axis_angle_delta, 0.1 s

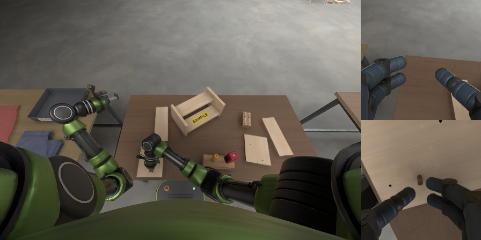R 268 162 69, 7 3 -100, 98 -18 7, 13, tips 0 -15 146, 12 15 147, -12 14 147. L 552 370 379, 86 0 -51, 0 -100 0, 35, tips 0 27 146, 12 -26 147, -12 -26 147. Base. Head 0 60. Camera 99 2 909, 50 0 -87, 0 -100 0

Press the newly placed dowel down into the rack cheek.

right position: 0.1 0.0 0.1; gripper: 1.3; thumb: 0.0 -0.1 0.0; index: 0.0 0.0 0.0; middle: 0.0 0.0 0.0
left position: 0.0 0.0 0.0; thumb: 0.0 0.0 0.0; index: 0.0 0.0 0.0; middle: 0.0 0.0 0.0
base: 0.0 0.0 0.0
head: -0.2 0.0
